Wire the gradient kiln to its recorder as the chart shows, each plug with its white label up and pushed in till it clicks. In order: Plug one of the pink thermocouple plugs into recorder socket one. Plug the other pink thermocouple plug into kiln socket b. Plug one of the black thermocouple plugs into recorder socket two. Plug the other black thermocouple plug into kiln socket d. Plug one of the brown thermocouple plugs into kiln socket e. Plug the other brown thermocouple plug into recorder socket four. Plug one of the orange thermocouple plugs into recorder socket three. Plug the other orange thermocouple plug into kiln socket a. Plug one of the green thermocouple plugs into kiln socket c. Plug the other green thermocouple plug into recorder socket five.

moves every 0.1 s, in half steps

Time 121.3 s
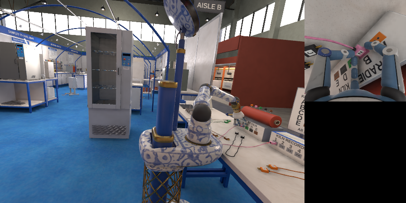C511 R709607553542590507587457525029t500490631i532516644m479508642e607528528

Ri498501502m498503503
Ri496500502m501502503
Rm506501502
Rm509501502
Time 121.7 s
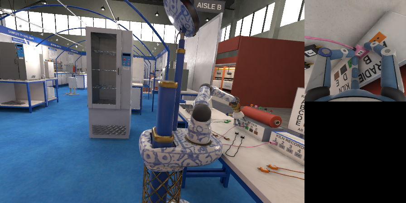C511 R709607553543590507587457525028t500490632i529516646m480510645e607528528

Rm509501501
Ri499500500m505501501
Rm499501501
Rm493501500
Rm490500498
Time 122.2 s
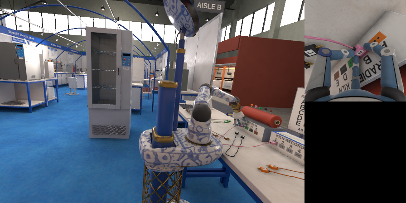C511 R709607553543590507587457525025t500490633i528516646m485511647e607528528

R496490500m489499498
R490480497m490500497
R476468496500496500500m498501500
R462460495500490500500m504501501
